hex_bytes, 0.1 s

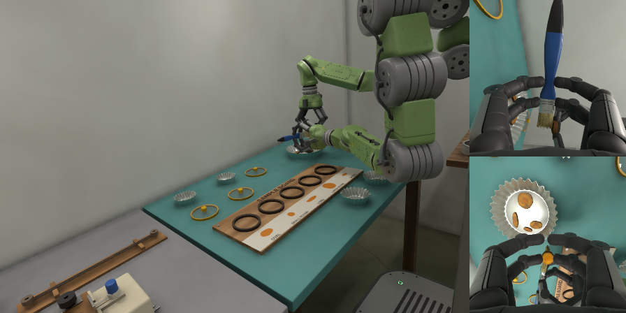R 291 283 1122, 0 100 -1, 74 0 -67, 3, tips 18 -12 128, 18 8 126, -18 16 130, -18 -16 130. L 209 289 1069, -60 6 80, -1 -100 7, 11, tips 18 15 130, 18 -12 130, -18 -19 130, -18 18 129. Base. Camera 413, -5 30 95, 99 15 0

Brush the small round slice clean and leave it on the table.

800800800800800800F9680080080080080080080080080080080080082E80E7FD800800800FFF800800800800800800800800800800800800800800800
